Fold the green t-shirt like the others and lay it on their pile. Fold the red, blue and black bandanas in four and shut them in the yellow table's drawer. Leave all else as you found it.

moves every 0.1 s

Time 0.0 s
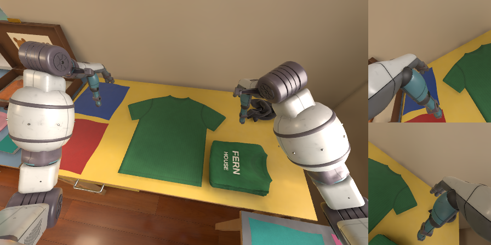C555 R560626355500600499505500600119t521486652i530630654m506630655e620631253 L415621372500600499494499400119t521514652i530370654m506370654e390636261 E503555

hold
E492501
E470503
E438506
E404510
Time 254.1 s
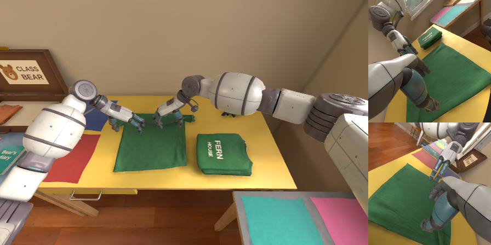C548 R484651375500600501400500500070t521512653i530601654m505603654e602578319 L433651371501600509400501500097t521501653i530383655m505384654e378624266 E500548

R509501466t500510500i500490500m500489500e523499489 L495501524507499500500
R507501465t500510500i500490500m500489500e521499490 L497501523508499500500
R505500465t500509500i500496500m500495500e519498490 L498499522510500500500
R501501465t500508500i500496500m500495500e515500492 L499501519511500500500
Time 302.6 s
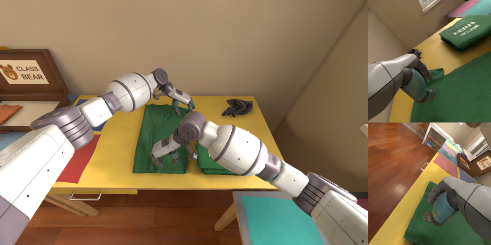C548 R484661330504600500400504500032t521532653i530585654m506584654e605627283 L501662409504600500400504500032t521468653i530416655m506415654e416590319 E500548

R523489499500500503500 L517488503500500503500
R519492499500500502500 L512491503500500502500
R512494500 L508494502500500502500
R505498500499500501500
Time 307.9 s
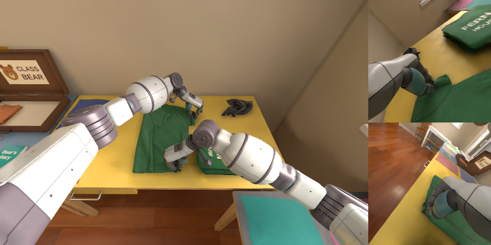C548 R493670329500600500400500500000t520547654i527566655m506564654e613628275 L515669411501600500400501500000t521453654i530435656m507439654e432592322 E500548

R496491501500500497500 L485475501e476490500
R495490500500500497500 L484473500500500497500e476489500
R494491499500500497500 L480475500500500497500
R494491500500500497500 L477478499500500497500
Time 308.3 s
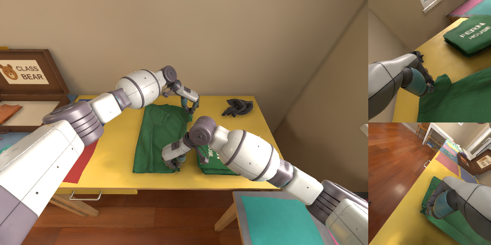C548 R491666329504600500400504500000t520547654i527566655m506564654e611627278 L509659411504600500400504500000t521453654i530435656m507439654e422588321 E500548

R494493500500500497500 L475481500500500497500
R494494500500500497500 L472483500499500497500
R493495500500500497500 L470486500499500497500
R492495500500500497500 L469489500499500497500
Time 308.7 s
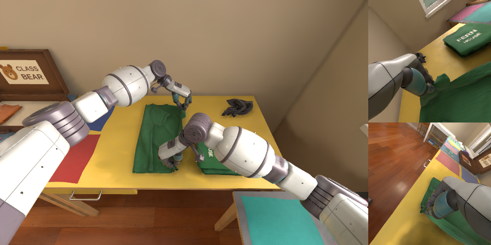C548 R489663329508600500400508500000t520547654i527566655m506564654e608626282 L498652411508600500400508500000t521453654i530435656m507439654e412587319 E500548

R492497500 L468493500500500497500e478497493
R492498500500500498500 L467496500
R492499500500500497500 L467499500500500498500
R492500500500500497500 L469504499499500497500
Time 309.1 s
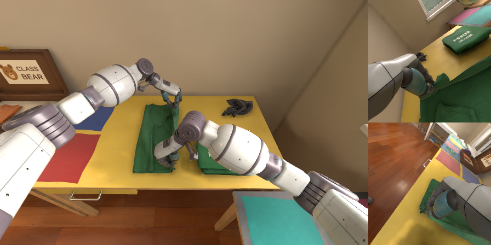C548 R486662329512599500401512500000t520547654i527566655m506564654e604626285 L485650411511599500401511500000t521453654i530435656m507439654e403587316 E500548

R493502500500500497500 L469508500499500497500
R493503500500500497500 L471511501500500497500
R493504499500500497500 L474514500500500497500
R494505500500500498500 L475517500500500498500e494505494
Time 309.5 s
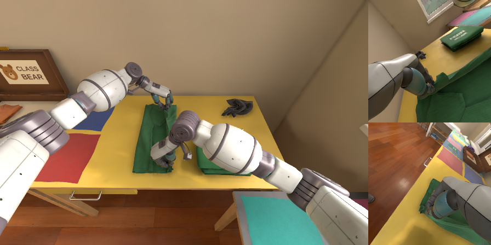C548 R483663329516599500401516500000t520547654i527566655m506564654e600627287 L474654410516599500401516500000t521453654i530435656m507439654e399590312 E500548

R495507500500500498500 L478519500500500498500e497505496
R495508500500500497500 L482522500500500498500e500508497
R496509499500500497500 L487525500500500497500e504511497
R497507500500500498500 L490523501
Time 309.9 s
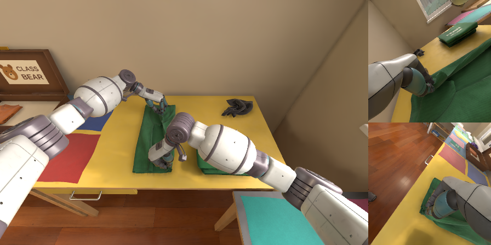C548 R481666329520598500402520500000t520547654i527566655m506564654e597627288 L466662410519598500402519500000t521453654i530435656m507439654e398593310 E500548

R499504501 L494515500500500499500
R500502500500500499500 L498507499
hold
hold
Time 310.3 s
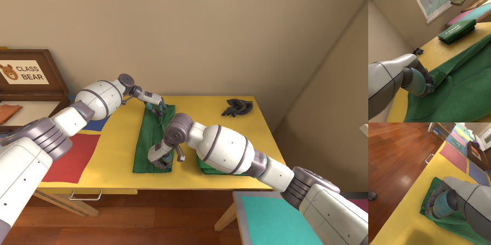C548 R481667329521598500402521500000t520547654i527566655m506563654e596627289 L465666410520598500402520500000t521452654i530435656m507438654e400595310 E500548

hold
hold
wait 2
R499500500t505533486i502480491m501492495 L498499500t504468486i498523490m500508495
R498499500t503514494i502496497m500503498 L497498500t502486494i499503498m499496498
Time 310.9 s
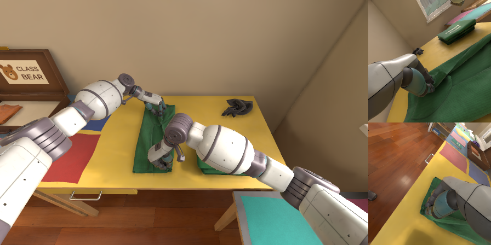C548 R481667329521598500402521500000t521548654i531566655m506563654e596627289 L464666410520598500402520500000t522452654i531435656m507438654e399595310 E500548

R497498500t501492499i501512499m500514500 L496498500t500508498i499488499m499486500
R496498500t500483500i499518500m500514500 L496498500t500516500i499483500m499483501
R497498500t501479501i500518500m500518501 L496498500t500520501i500479500m499482501
R497498500t500488500i500509500m500510501 L496497500t500512501i500490499m500489500
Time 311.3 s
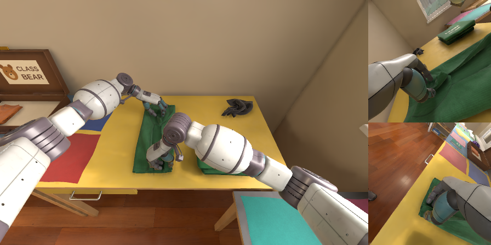C548 R480666329521598500402521500031t522532653i530584654m506582654e595627289 L463665410520598500402520499031t521467653i530415656m506418654e399594310 E500548

R497498500t500497500i500502500 L497497500t500504500i500498499m500495500
R497498500 L497497500
R497498500 L497498500t500499500
R497498500 L496498500
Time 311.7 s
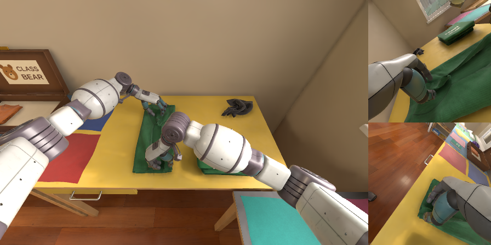C548 R478666329521598500402521500033t522531653i530585655m506585655e594627290 L461664410520598500402520500033t521469653i530415655m506415654e398594310 E500548

R497498500 L496498500
R497498500 L496498500
hold
hold
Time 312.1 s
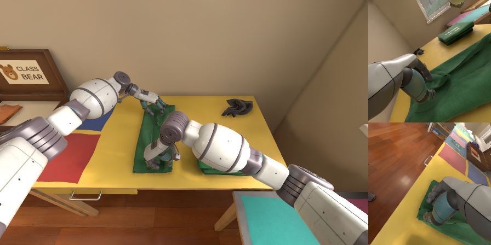C548 R477665329521598500402521500033t522531653i530585655m506585655e593627291 L460663410520598500402520500032t521468653i530415655m506415654e397593309 E500548

L500500500
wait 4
R510496500500500507500 L510497499500500507500
R520493500500500514500 L520495498500500514500
R525495500500500519500 L526496496500500518500
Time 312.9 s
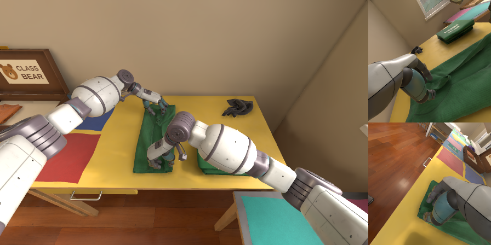C548 R481664329513599500401513500033t522531653i530584655m506585655e600628286 L464663410512599500401512499032t521468653i530415655m506415654e398591310 E500548

R520500499500500519500 L522502495500500519500
R511506499500500517500 L512508496500500517500e508486511
R502509500500500514500 L501511499500500513500e507489509
R491509501500500508500 L487510500500500507500
